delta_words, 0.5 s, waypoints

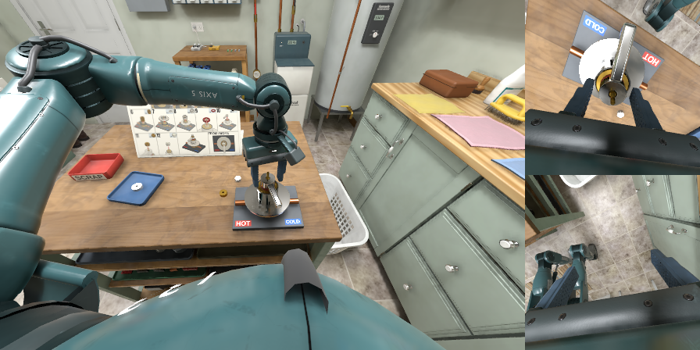R 480 214 123, 0 100 0, 99 0 -17, 110. L 14 334 313, -1 100 -1, -95 -1 -30, 55. Base. Head 10 46. Camera 470, 0 72 70, 100 0 0

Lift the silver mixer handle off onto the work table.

R right 0 L right 0 tipaway 1 close 52 B500500500
